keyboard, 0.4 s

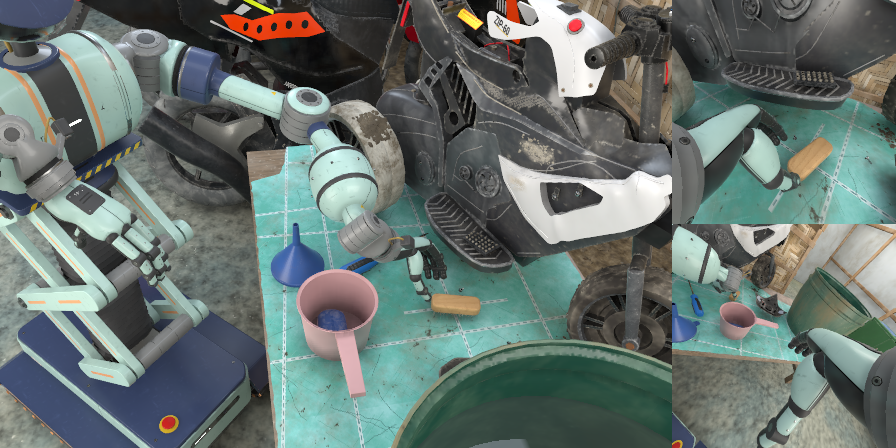R -308 628 603, 0 100 0, 94 0 -35, 96, tips 15 -25 116, 21 118 117, 4 118 118, -12 119 114. L 200 876 775, 46 83 -32, -48 -8 -88, 55, tips 15 -12 124, 21 -81 126, 4 -82 125, -13 -82 122. Camera 931, 1 68 73, 100 -1 0

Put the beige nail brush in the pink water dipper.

L> d23 f16 s14 x1
